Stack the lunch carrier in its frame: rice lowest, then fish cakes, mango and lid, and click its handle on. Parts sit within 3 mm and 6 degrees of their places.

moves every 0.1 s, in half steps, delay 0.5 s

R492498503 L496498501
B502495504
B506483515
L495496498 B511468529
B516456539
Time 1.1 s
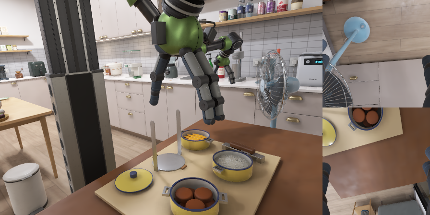C516 R510525335500600500562501422126t500425646i512574647m488574647e456437369 L593549551500600500438500578126t500575645i512426647m488426647e521496511

B518450544
B518451543
R496498501 B515459536
B510473524
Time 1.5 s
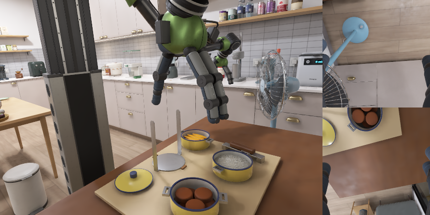C516 R513525334499600500567501426126t500425646i512574647m488574647e457438365 L584550554499600500433500574126t500575645i512426647m488426647e516496510

B504489511
hold
hold
hold
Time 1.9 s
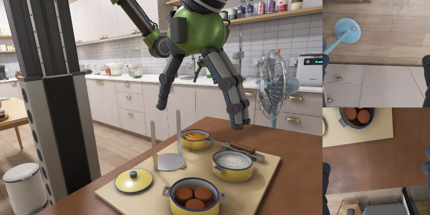C516 R516526326500600501574501433126t500425646i512574647m488574647e459438353 L563548553500600501426500567126t500575645i512426647m488426647e500496503

hold
hold
hold
hold
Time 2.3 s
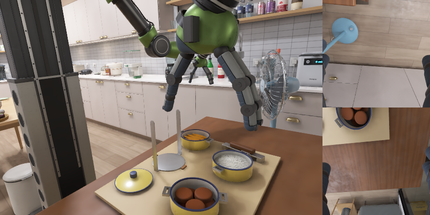C516 R520525328499600500576501435126t500425646i512574647m488574647e460438352 L562550556500600500424500565126t500575645i512426647m488426647e498496503

hold
hold
hold
hold
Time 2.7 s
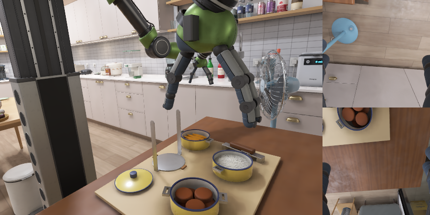C516 R518526326499600501576501435126t500425646i512574647m488574647e460439351 L561549554500600500424500565126t500575645i512426647m488426647e498496503

hold
hold
L495502466500508500500
L495508430500518500500
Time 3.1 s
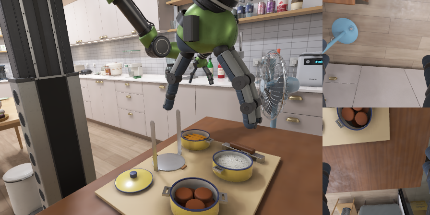C516 R519525328499600500576501435126t500425646i512574647m488574647e460438352 L561550556500600500424500565126t500575645i512426647m488426647e498496503

L493516388500532500500
L491520359500542500500
L490522338500554500500
L489522328499562498500
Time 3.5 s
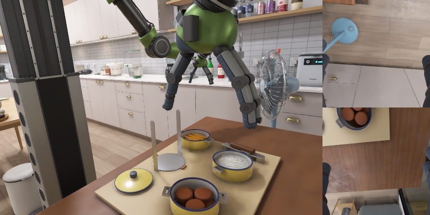C516 R519525327499600500576501435126t500425646i512574647m488574647e460438351 L561550553500600500426500567126t500575645i512426647m488426647e498496502

L488524324499572498500
L488524324497578499500
R493496505 L488526326498586501500
L488524326498590501500
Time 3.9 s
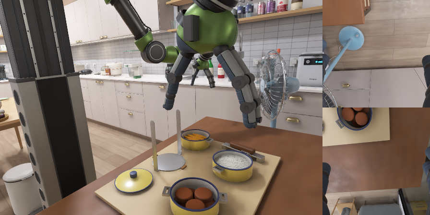C516 R519525327499600500576501435126t500425646i512574647m488574647e460438351 L560553534499600500440499580126t500575645i512426647m488426647e490504491

L488524326500594500500
L488524324499596498500
L488524324499600498500
L488524324497602499500
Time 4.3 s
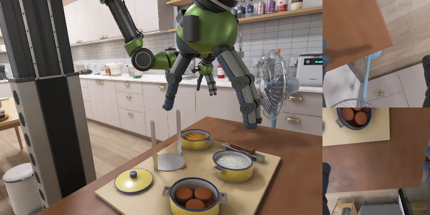C516 R519525327499600500576501435126t500425646i512574647m488574647e460438351 L559557503500600500483500599126t500575645i512426647m488426647e477510480

L490524324497602499500
L490524324498600501500
L490526326498598501500
L492524325497596499500
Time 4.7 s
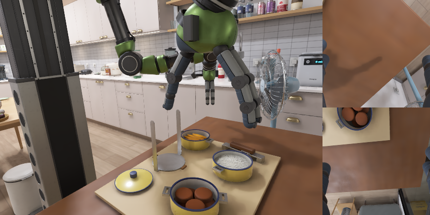C516 R519525327499600500576501435126t500425646i512574647m488574647e460438352 L558561479500600501529499596126t500575645i512426647m488426647e467512474

L491524323497592499500
L491524323497588499500
L490524324497582499500
L491524323498576501500
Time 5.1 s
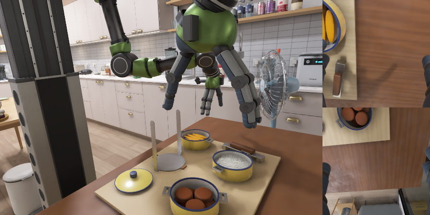C516 R519525327499600500576501435126t500425646i512574647m488574647e460438352 L556566448499600501579500561126t500575645i512426647m488426647e462513471

L490522326498568501500
L492522329498558501500
L492520348497548499500
L493516371497536499500
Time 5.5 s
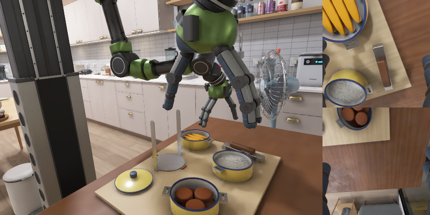C516 R519525327499600500576501435126t500425646i512574647m488574647e460438352 L554570420500600501599500517126t500575645i512426647m488426647e465512466

L496508415497524499500
L497502454
L499500484498504501500
hold
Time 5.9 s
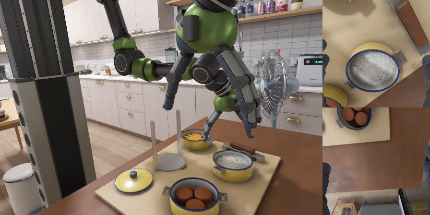C516 R519525327499600500576501435126t500425646i512574647m488574647e460438352 L553574394500600501599500485126t500575645i512426647m488426647e472509456

hold
hold
hold
hold
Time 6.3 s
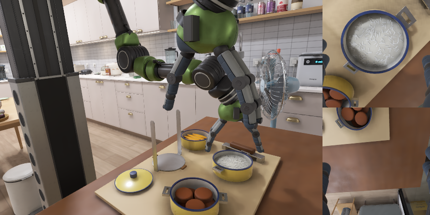C516 R519525327499600500576501435126t500425646i512574647m488574647e460437352 L553575385500600500598500478126t500575645i512426647m488426647e475507450

L496496501
hold
L497496503
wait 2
L498516501
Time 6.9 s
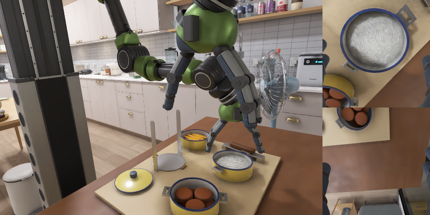C516 R519525327499600500576501435126t500425646i512574647m488574647e460438352 L553575385500600500598500478126t500575645i512426647m488426647e475507450

L498534501t500497500i500503500m500503500
L498548501t500494503i500505502m500505502
L498550501t500497500i500503500m500503500
L498544501t500491500i500510500m500510500
L499534503t500492498i500510499m500510499
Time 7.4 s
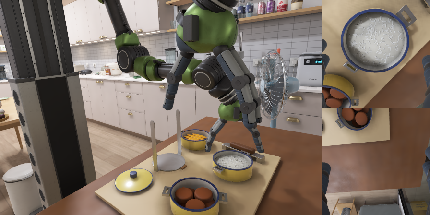C516 R519525327499600500576501435126t500425646i512574647m488574647e460438352 L553574386500600500598500478126t500575645i512426647m488426647e475507450

L497520503t500491499i500510499m500510499
L498510501t500500501i500500501m500500501
Lt500491504i500505503m500506503
Lt500481505i500512504m500513504
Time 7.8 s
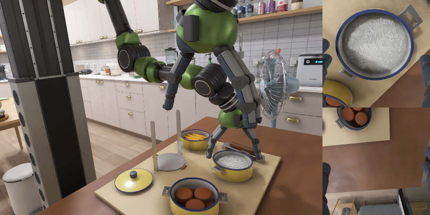C516 R519525327499600500576501435126t500425646i512574647m488574647e460438352 L553583385500600500598500478120t500569647i512432647m488432647e476506449

Lt500477503i500517503m500516503
R496500501499502498500 L496496501i500518502m500518502
R505512502494512496500 L496484501
R516530503489524493500e483576512 L492464503m500519502
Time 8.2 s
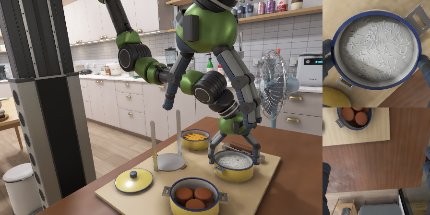C516 R519525327499600500576501435126t500425646i512574647m488574647e460438352 L553585386500600500598500478113t500565646i512436647m488436647e477506449

R526550508482544489500e476614521 L479432505500496500500
R528568514478562486500 L455406511500494500500
R521572524480574484500 L428382519500492500500
R511568532482580485500 L407368524500490500500
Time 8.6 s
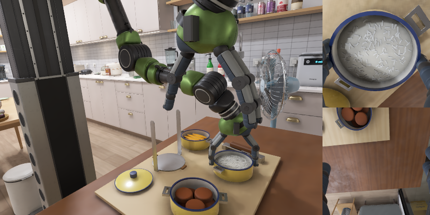C516 R520526327500600500575500434126t500425646i512574647m488574647e460438352 L553585386500600500598500478109t500562647i512437648m488436648e477506449

R499562539487584488500 L390364532500486500500
R492556543492586490500 L381366535500484500500
R486554545499588492500 L377374541501484502500
R483554548502592493500 L373382544501484502500
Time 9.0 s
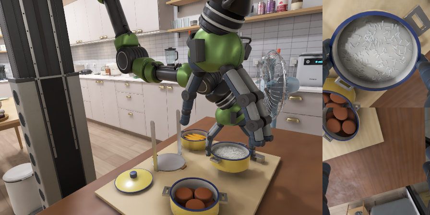C516 R525537328504599487548487413126t500425646i512574647m488574647e455457356 L546571387500600500598500481109t500562647i512437648m488437648e471509453

R479554550506594492500 L373398550501484502500
R477552550509596490500 L377418553501484502500
R474550553513598489500 L392448554503486501500
R473548552517598488500 L410478550503488501500
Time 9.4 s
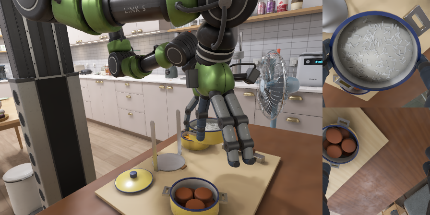C516 R525547335501598481503481402126t500425646i512574647m488574647e447476362 L528550393501600499599499489109t500562647i512437648m488436648e460512462

R473544550518590490500 L440518536
R475538543518580490500 L467546520
R480530534516564490500 L486558509
R483522525514548491500 L495554504
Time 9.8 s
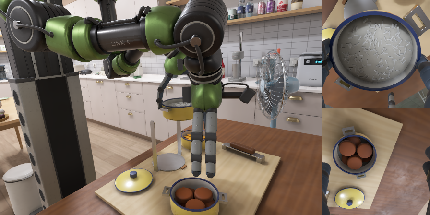C516 R522555343497599486452487414126t500425646i512574647m488574647e436489368 L510538401500600500600500497109t500562647i512437648m488436648e452514470

R489514517509530495500 L498534501
R493506509 L498518501
hold
hold
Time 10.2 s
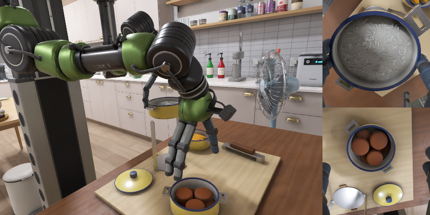C516 R518561349498600497419497441126t500425646i512574647m488574647e426498373 L504545405500600500600500500109t500562647i512437648m488436648e449514477

hold
hold
hold
hold
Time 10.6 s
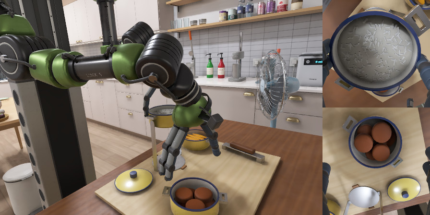C516 R517563351500600500414500449126t500425646i512574647m488574647e422501374 L504548405500600500600500500109t500562647i512437648m488436648e448514478

R496498501
hold
hold
R496498501
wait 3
L498500501
L496504501
L496510501
L496512501
L498512501
L498508501
